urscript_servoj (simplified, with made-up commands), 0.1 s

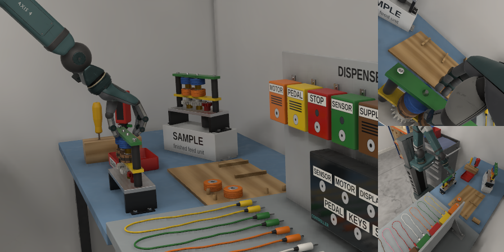R joints 1 4 134 5 6, 501 11 999, 0 6 -100, 100 -9 0, 36, tips 16 22 124, 21 73 125, 4 74 125. Torso joints 625. Base. Camera 59 -1483 1320, 38 90 -20, 92 -40 -6
servoj([0.0169, 0.0676, 2.3401, 0.0863, 0.0965])
rq_move(158)
set_thumb([0.016, 0.022, 0.124])
set_index([0.021, 0.073, 0.125])
set_middle([0.004, 0.074, 0.125])
set_torso([0.625])
set_base([0.000, 0.000, 0.0000])

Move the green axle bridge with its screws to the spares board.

servoj([0.0179, 0.0725, 2.3426, 0.0782, 0.0958])
rq_move(167)
set_thumb([0.016, 0.021, 0.124])
set_index([0.021, 0.072, 0.125])
set_middle([0.004, 0.073, 0.124])
set_base([0.000, 0.000, 0.0002])
